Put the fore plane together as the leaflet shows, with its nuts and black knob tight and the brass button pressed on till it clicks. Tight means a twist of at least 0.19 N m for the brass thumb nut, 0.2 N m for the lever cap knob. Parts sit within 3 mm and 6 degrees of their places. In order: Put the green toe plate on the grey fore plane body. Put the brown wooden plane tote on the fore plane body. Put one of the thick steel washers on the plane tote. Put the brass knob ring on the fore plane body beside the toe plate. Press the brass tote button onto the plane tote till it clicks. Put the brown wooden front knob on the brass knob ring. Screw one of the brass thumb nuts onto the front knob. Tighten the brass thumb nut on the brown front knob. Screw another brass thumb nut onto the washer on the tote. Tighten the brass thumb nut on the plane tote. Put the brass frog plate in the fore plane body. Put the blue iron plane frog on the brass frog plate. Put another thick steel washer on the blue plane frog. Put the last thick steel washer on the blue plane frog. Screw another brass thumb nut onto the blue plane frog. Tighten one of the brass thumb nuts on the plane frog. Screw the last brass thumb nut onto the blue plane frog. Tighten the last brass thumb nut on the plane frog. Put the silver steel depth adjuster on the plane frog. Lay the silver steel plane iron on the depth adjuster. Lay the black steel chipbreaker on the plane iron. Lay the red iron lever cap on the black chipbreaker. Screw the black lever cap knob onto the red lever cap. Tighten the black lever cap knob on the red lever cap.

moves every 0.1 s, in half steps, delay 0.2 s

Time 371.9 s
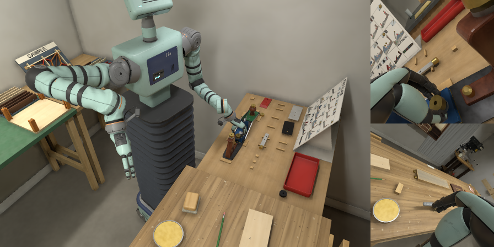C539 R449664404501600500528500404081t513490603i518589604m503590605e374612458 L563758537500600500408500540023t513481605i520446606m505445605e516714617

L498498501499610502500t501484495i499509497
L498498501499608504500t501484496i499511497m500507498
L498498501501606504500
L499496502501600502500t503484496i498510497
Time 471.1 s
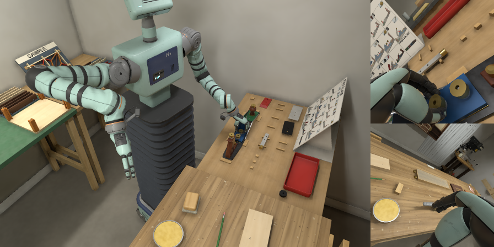C539 R449664404501600500528500404081t513490603i518589604m503590605e374612458 L568758547500600500412500547019t514477604i520447605m506445605e525708629

L499498502499604502500t499485496i499508498m499508497
L501496502499590502500t499490497i499505498m500505498
L505496504498546501500t500498500i500501500m501501500
L503496503498498501500t500501500i500499500m501499500
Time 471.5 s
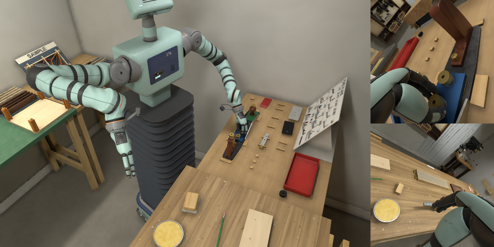C539 R449663404501600500528500404081t513490603i518589604m503590605e374612458 L568758547501600500466500594018t514476604i520447605m505445605e550686636

L500496500499452502500t499502500i500498500m500498500e448550506
L500498500499418502500t499502500i500498500m500498500
L503498503500402500500t500502500i500497500m500497500
L501496502501398498500t499500500i500504500m500501500
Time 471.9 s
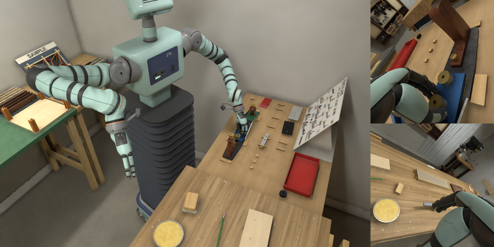C539 R449664404501600500528500404081t513490603i518589604m503590605e374612458 L568758547499600500441500581023t514479604i520444605m505443605e541695636

L500496500501398498500m500500501
L500496500501410498500t499500500
L498498501502448499500t499495499i499501499m500501499
L498500501502494499500t500488498i499504499m500505498e495502495
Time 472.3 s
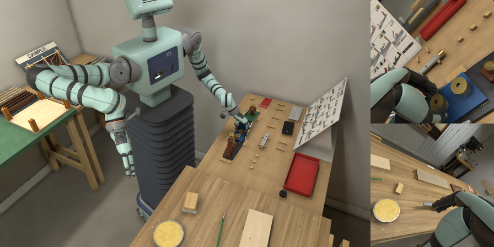C539 R449664404501600500528500404081t513490603i518589604m503590605e374612458 L569758547499600499402499520024t513480604i521446606m506442606e516713621

L501498502501546498500t501483495i498507497m499508496e556468551
L503498505499586498500t501488497i499506498m500506498
L503498505500600500500
L501498502499604502500t498488497i499505499
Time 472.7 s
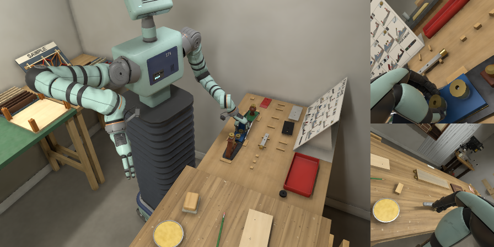C539 R449663404501600500528500404081t513490603i518589604m503590605e374612458 L568758547501600500411501547018t515477604i520446605m505445604e525707629

L500498500499604502500t498486496i499507498m500505498
L503498503499588502500t499491498i499504499m500504499
L505496504498546501500t501498500i500501500m500501500
Lt501501500i500499500m500499500
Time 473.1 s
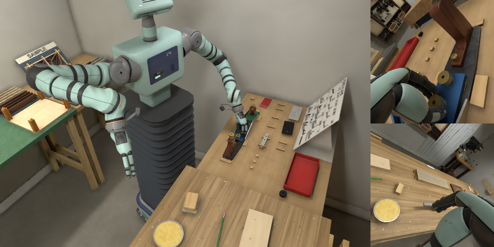C539 R449663404501600500528500404081t513490603i518589604m503590605e374612458 L568758547501600500469500595018t516476604i520446605m506444605e550686636

Lt499502500i500498500
Lt499502500i500498500m500498500
Lt499502500i500497500m500497500
Lt500502500
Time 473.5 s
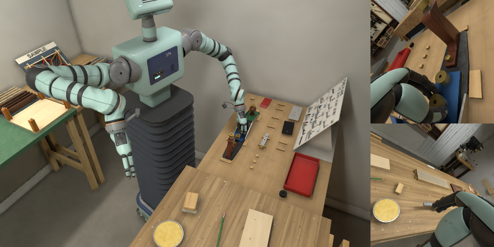C539 R449664404501600500528500404081t513490603i518589604m503590605e374612458 L568758547500600499471501596023t516479604i520443605m506443605e552684636

hold
hold
L499496502500498500500
L499498502500496500500
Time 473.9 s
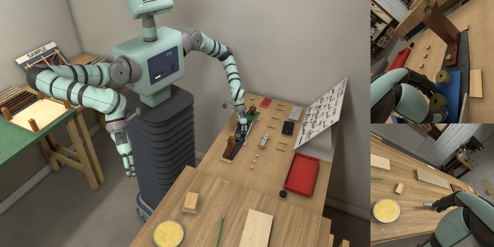C539 R449664404501600500528500404081t513490603i518589604m503590605e374612458 L569758547500600499471501596026t516480604i520442605m506440605e553684636

L498498499500470500500
L498498499500430500500t499501500i500499500e418576504
L499496502500408500500t498501500i500498500m500499500
L501496504500402500500t497500500i500501500m500500501
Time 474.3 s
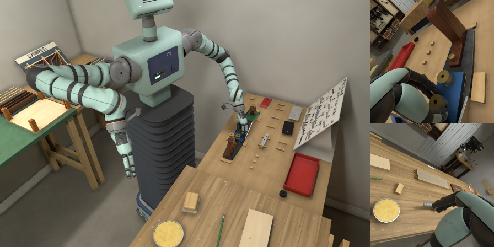C539 R449663404500600500528500404081t513490603i518589604m503590605e374612458 L568759547499600500447500585027t516480604i520441605m506440605e544692636

L501498502501400498500t498501500i500504500m500504500
L500498500501400496500
L499496502502428499500i500504500m500505500
L499498502502470499500i500504500m500505500
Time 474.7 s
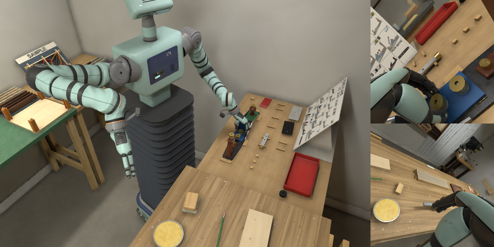C539 R448664404501600500528500404081t513490603i518589604m503590605e374612458 L569758547499600498402499520025t513481604i520444605m506443605e518712623

L499500502501522498500t500498500i500501500m500501500e526488524
L501500502501570498500t500492499i499503499m500503499
L501498504500594500500t501485497i499505498m499505497
L499496504500602500500t501484496i499507498m499507497e626404569
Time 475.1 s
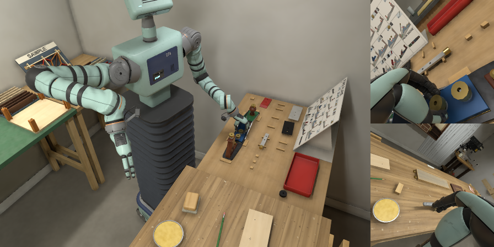C539 R449664404501600500528500404081t513490603i518589604m503590605e374612458 L569758547500600500408500538022t513480604i520446605m506445605e522710626

L499496502500604500500
L499496502499602502500t499485496i499509498m500508497
L503496503499570504500
L505494504497528503500
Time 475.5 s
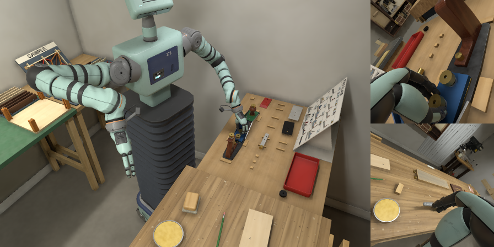C539 R449663404501600500528500404081t513490603i518589604m503590605e374612458 L568759547501600500461500592018t514477604i520447605m505445605e549688636

hold
L503496503500502500500
hold
Lt498487496i499508498m500507498
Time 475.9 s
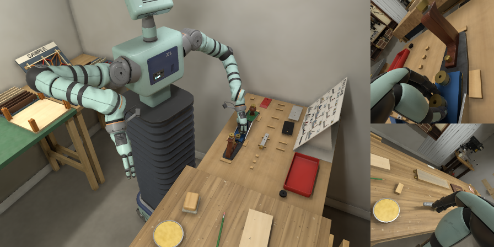C539 R449664404501600500528500404081t513490603i518589604m503590605e374612458 L568758547500600500473500596018t515477604i520447605m505446605e554683635

L503496503500498500500t499494499i499504499m500503499
L501496502500494500500t500501500i499500500m500500499
L500498500500468500500i500499500m500499500
L500498500500430500500t500502500i500498500m500498500
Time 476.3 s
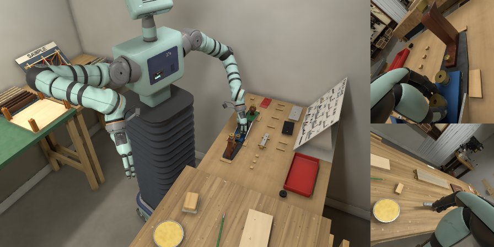C539 R449664404501600500528500404081t513490603i518589604m503590605e374612458 L568758547500600500468500595020t515478604i520446606m505445605e553683635

L501496502500406500500t500502500i500498500m500498500
L501496504501400498500t498499500i500501500m500499500
L499496502501398498500t498493499i499505499m500503499
L500496500501400498500t499484496i499509497m500507498e383578413
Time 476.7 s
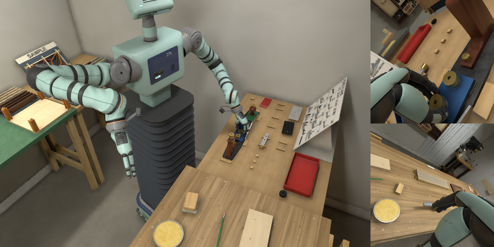C539 R449663404501600500528500404081t513490603i518589604m503590605e374612458 L569758547499600499415499553024t514480604i520444606m505443605e531703633

L500498500503428497500t502477493i498512496m500510497
L499498502503468497500t503477492i498512496m500509496
L501498502501520498500m499510496
L501498502498570499500t504482495i498510497m499508497e581452573
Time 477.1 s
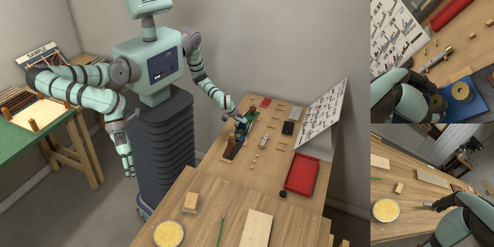C539 R448664404501600500528500404081t513490603i518589604m503590605e374612458 L568758547500600500401500516018t512477604i520447605m506445604e514714619

L501498502500596500500t503483495
L501498502500602500500t503481494i498510497m500508497
L500498500499604502500t502478492i498512496m500509497
L498498499499602502500t501478492
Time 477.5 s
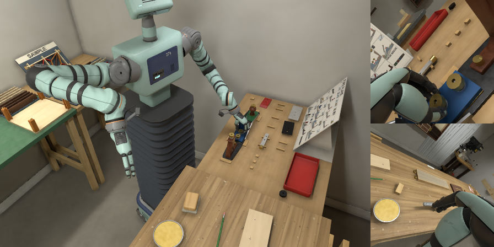C539 R449663405501600500528500404081t513490603i518589604m503590605e374612458 L568758547501600500428500570018t515477604i520446605m505446604e535700634

L501496502499570502500
L503496503499528502500
hold
hold
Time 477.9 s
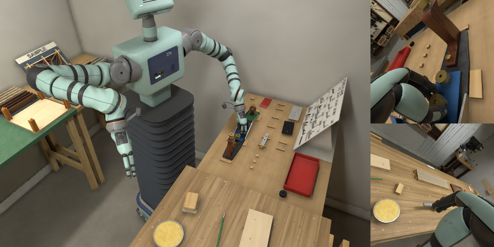C539 R449664404500600500528500404081t513490603i518589604m503590605e374612458 L569758547500600500472500596017t516476604i520446605m504447604e553683635

Lt498479493
hold
Lt498486496i499508498m500506498
Lt500497499i500502499m500501499
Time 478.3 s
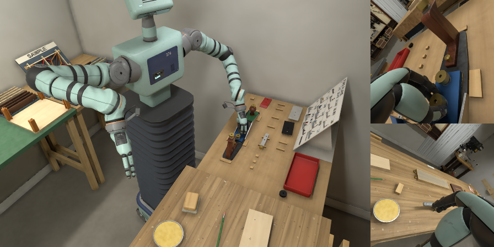C539 R449664404501600500528500404081t513490603i518589604m503590605e374612458 L569758547500600500472500596018t516476604i520446605m504446605e554683635

L501498502498498499500t500501500i500499500m500499500
L501498502498496499500t500501500i500499500m500498500
L499498502500484500500t500501500i499498500m500498500
L498498499500448500500t500502500i499498500m500498500
L498498499500416500500t499505500i499494500m500495500e401592497
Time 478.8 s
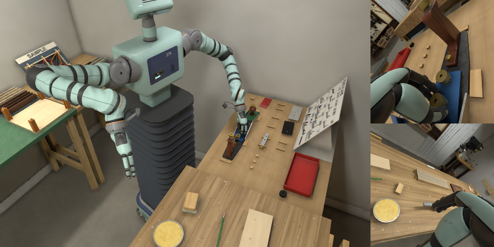C539 R449664404501600500528500404081t513490603i518589604m503590605e374612458 L569758547500600499469501595022t517478604i521444606m504445605e551685636

L499496502500404500500t497505500i500495500
L499496502501402498500t496496500i500506500m501503501
L499498502501400498500i500506500m501504501
L499498502501412498500i500507499m501504500
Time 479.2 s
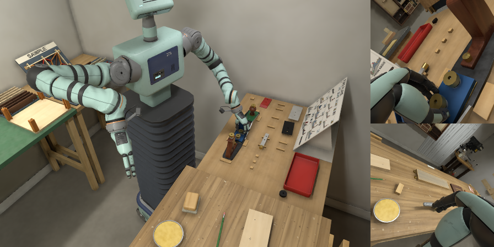C539 R449663404501600500528500404081t513490603i518589604m503590605e374612458 L569758547499600499420500560030t515483604i520439606m504440605e528705631

L498498499502448499500t499500500i500505500m500506500
L500498500502482499500t500501500i500502500m500504500
L501498502501498498500t501492498i499506498m500505498
L499498504501510498500t503479494i498510497m500508496
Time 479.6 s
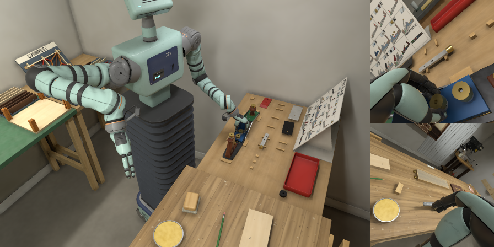C539 R449664404501600500528500404081t513490603i518589604m503590605e374612458 L569758547499600499401499513022t512480605i520445606m505445606e514714619

L499498504501532498500t503474491i498512496m499510495e539480538
L499498502500552500500t502477492i498511496
L499498502500560500500t501475491i498513495m499511495
L501496502500562500500t500474490i498514495m500512495
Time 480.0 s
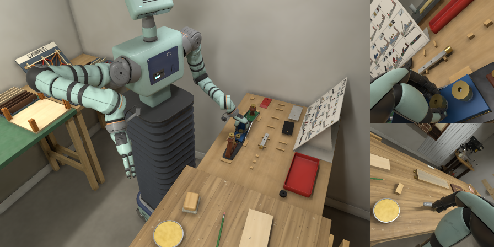C539 R449664404501600500528500404081t513490603i518589604m503590605e374612458 L569758547501600500404501529018t514477604i520446606m505446605e521710626

L501496502499562502500
L501496502499562502500
L502496501499562502500t498474490e583430522
L500498500499562502500
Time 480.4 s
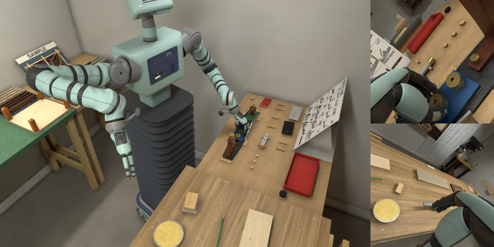C539 R449664404501600500528500404081t513490603i518589604m503590605e374612458 L569758547501600500431500573017t516476604i521446605m504447605e536699635

L499498502498562501500
L501496502498554501500t496475490
L501496502500530500500
Lt493475490
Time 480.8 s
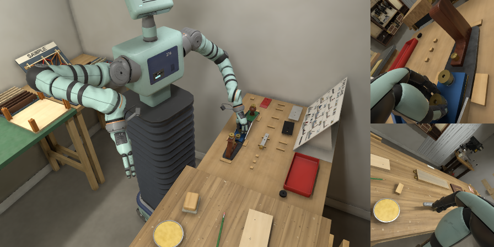C539 R449663404501600500528500404081t513490603i518589604m503590605e374612458 L569758547500600499469501595016t518476604i520446606m504447605e552684636

hold
hold
Lt491475489i497515494
Lt495477491i498513495m500509495
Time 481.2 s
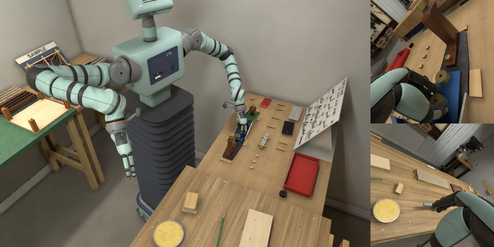C539 R449664404501600500528500404081t513490603i518589604m503590605e374612458 L569758547500600500472500596016t519476604i521446606m504447605e554683635

Lt495489497i499506498m500504498
L501496502500498500500t500501500i501500500m501500500
L501496502500496500500i500499500m500499500
L499498502500496500500t500502500i500499500m500498500
L498498499500470500500t499502500i500498500m500498500
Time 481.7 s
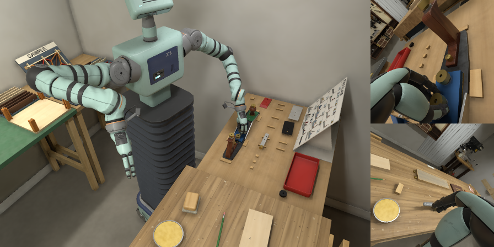C539 R449664404501600500528500404081t513490603i518589604m503590605e374612458 L569758547500600500470500595020t520477604i521444606m504446605e553683635

L498498499499430502500t499504500i500497500m500496500
L499496502498408499500t496506500i500495500m500494500
L499496502501402498500t493499500i499501500m501500500
L499498502501400498500t494495500i499507500m501504500
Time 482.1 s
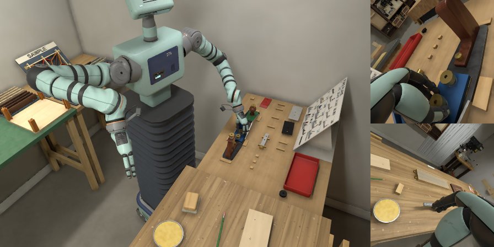C539 R449663404500600500528500404081t513490603i518589604m503590605e374612458 L569758547499600499426500567029t517482604i521440606m504441605e538697635

L499498502501402498500i499507500m501504500e387578416
L500498500502428499500t499500500i500507499m500505500
L500498500503468497500t501500500i500502499m500505500
Lt502491498i499506498m500504499
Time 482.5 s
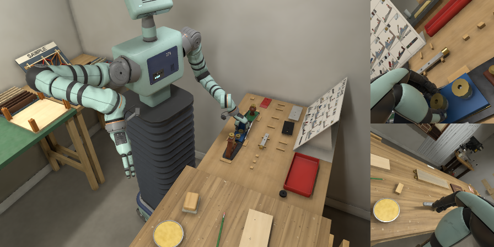C539 R448664404501600500528500404081t513490603i518589604m503590605e374612458 L569758547499600499401499514022t512480605i520446606m505445605e516713620

L499498504501502498500t502478494i498510497m500508496
L499498504500520500500t503469488i498515495m499512494
L499498502500544500500t503470488m499512494
L501498502500558500500t502470488i497516495m499513494e569456559
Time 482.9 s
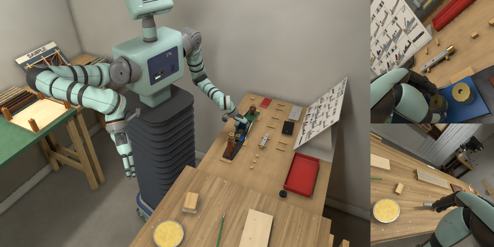C539 R449664404501600500528500404081t513490603i518589604m503590605e374612458 L569758547500600500402500519018t513477605i520447605m505446605e516713621

L501498502500560500500i497516494
L501496502499560502500t498472488
L502498501498562501500t495473488i497518493
L500498500498562501500
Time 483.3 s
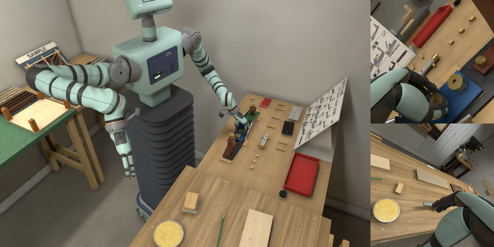C539 R449663404501600500528500404081t513490603i518589604m503590605e374612458 L569758547500600500419500559016t519476604i521446606m503448604e531703632

L500496500499562502500t492473488
L499496502500564500500
L499496502500562500500t489473488m502510495
L501496502499542502500
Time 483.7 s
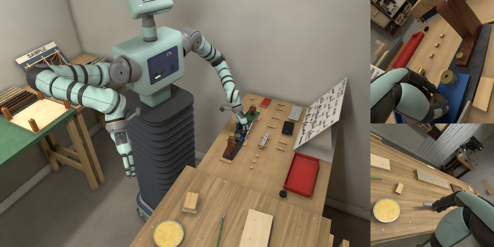C539 R449664404501600500528500404081t513490603i518589604m503590605e374612458 L568758547501600500455501589015t522474604i519446606m503448604e547690636

L503496503499518502500t486475489m502512495
L503496505t485475489i498516494
hold
L509496507500502500500t490477490i499512495m499512494
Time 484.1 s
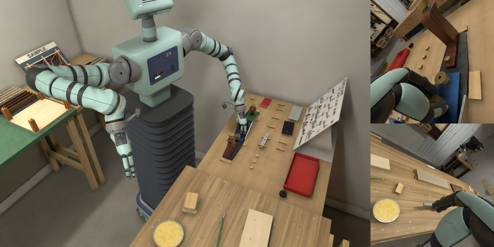C539 R448664404501600500528500404081t513490603i518589604m503590605e374612458 L567758546500600500472500596013t519473604i519450605m506446605e553683635

Lt494490497i500505499m500506498
L509498507501498498500t501500500i500499500m500501500
L509496507501496498500t501501500i499498500m500499500
L507498506500496500500t499502500i499498500
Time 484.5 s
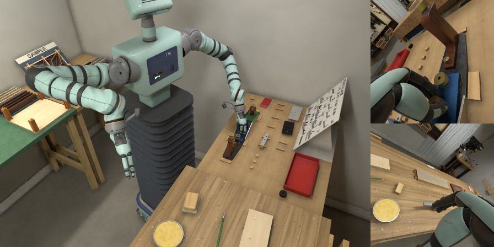C539 R449664404501600500528500404081t513490603i518589604m503590605e374612458 L568758547500600500471501596016t521475604i520448606m506445606e553684635

L505498504t498502499i499499499m500499499
Lt498504499i499498499m500497499
Lt495509500i499491499m500492499
Lt492510501i500491500m500492500
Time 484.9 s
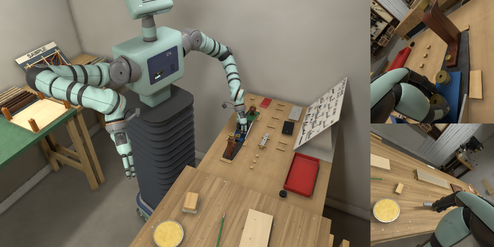C539 R449664404501600500528500404081t513490603i518589604m503590605e374612458 L569758547500600500469500595023t521478603i519443605m505442605e553684636

Lt493506501i501492500m500496500
Lt494503500i501498500
L501486502t495501500
L504472501500498500500t496499500i500501500
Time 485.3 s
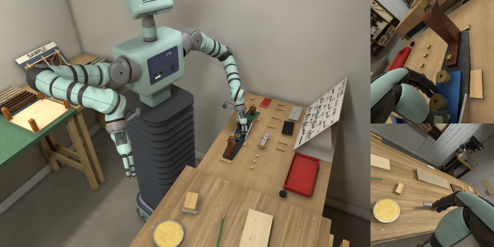C539 R449664404501600500528500404081t513490603i518589604m503590605e374612458 L568758547500600500469500595036t514484604i520435605m505437605e553684636

L524470490500484500500t498498500
L547478474499466502500t500490499i500504500m500504500
L563488460499450502500t502480496i499509499m500509498
L574496452500440500500t501501500i501500500m500500501e490554439
